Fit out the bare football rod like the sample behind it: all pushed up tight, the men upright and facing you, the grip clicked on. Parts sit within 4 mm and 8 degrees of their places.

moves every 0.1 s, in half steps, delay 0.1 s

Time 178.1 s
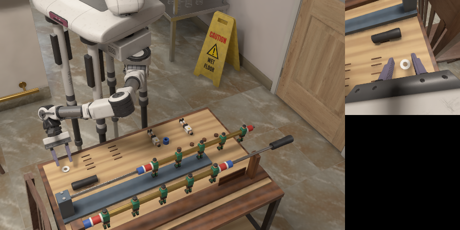C544 R392836513533570437411500454046e456764532

R500542500
R500548500
R500542500500500500460
R500526502500500500460
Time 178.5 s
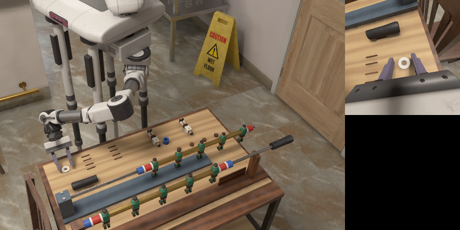C544 R392844513533570437411500454046e454769531

R500512502500500500460
hold
hold
R500500500500500500464
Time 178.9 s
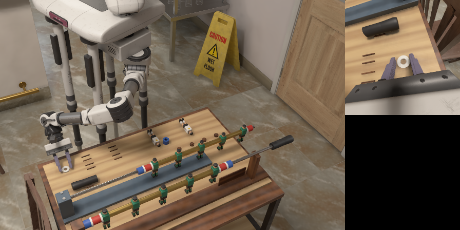C544 R392845513533570437411500454033e454770531

hold
hold
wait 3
R500478500
R502454498
